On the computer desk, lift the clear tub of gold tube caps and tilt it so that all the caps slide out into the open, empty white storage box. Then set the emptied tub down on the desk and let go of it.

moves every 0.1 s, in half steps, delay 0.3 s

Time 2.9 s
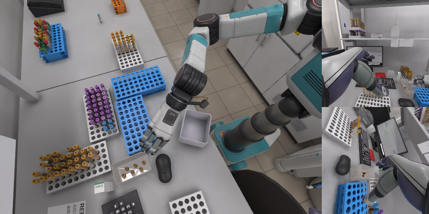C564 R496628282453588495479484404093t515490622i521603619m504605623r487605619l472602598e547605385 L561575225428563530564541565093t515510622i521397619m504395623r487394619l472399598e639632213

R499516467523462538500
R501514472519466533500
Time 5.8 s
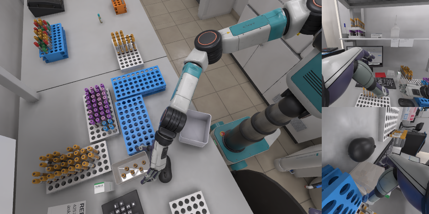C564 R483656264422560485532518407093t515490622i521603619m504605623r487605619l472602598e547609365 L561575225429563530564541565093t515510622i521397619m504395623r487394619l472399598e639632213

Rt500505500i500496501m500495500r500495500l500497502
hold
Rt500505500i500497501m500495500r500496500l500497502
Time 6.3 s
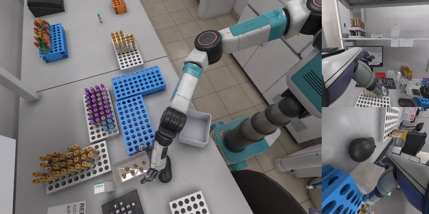C564 R483656264422560485532518407093t515493622i521601620m504602623r488602620l472600599e547609365 L561575225429563530564541565093t515510622i521397619m504395623r487394619l472399598e639632213

Rt500505500i500498501m500495500
Rt500505500i500496501m500495500r500496500l501496502
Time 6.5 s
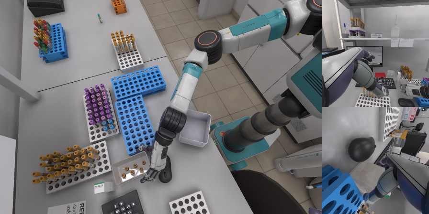C564 R483656264422560485532518407089t515496622i521600620m504599623r488600620l472598600e547609365 L561575225429563530564541565093t515510622i521397619m504395623r487394619l472399598e639632213

Rt500505500i500496501m500495500r500496500l501496502
Rt500500501i500496501m500495500r500496500
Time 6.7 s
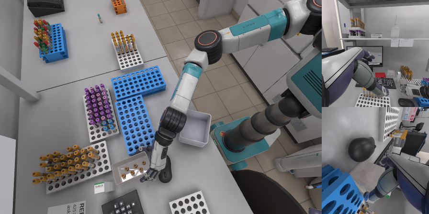C564 R483656264422560485532518407084t515499622i521599620m504596623r488596620l472596602e547609365 L561575225429563530564541565093t515510622i521397619m504395623r487394619l472399598e639632213

Rt500499500i500502499m500495500r500496500l500496502
Rm500495500r500496500l500496501
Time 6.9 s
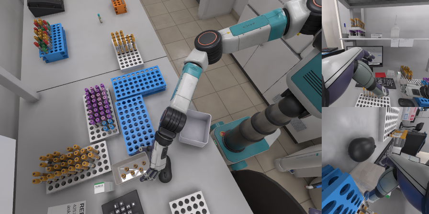C564 R483656264422560485532518407079t515501622i521597621m504593623r488595620l472593603e547609365 L561575225429563530564541565093t515510622i521397619m504395623r487394619l472399598e639632213

Rt500507500i500499500m500499500r500498500l500499500
Rt501520500i500492502m500497500
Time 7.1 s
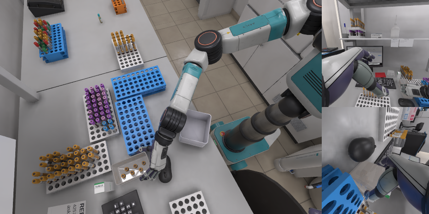C564 R483656264422560485532518407077t515501622i521595621m504591623r488592620l472591603e547609365 L561575225429563530564541565093t515510622i521397619m504395623r487394619l472399598e639632213

Rt501531498i499485503m500494500
Rt502530497i499486502m500489499
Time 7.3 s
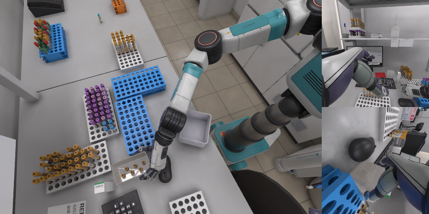C564 R483656264422560485532518407078t515500622i521597621m504589623r488590620l472588604e547609365 L561575225429563530564541565093t515510622i521397619m504395623r487394619l472399598e639632213

R500496500t502530496i499484502m500488499r500499500l500499501
R500488500i500484502r500498500
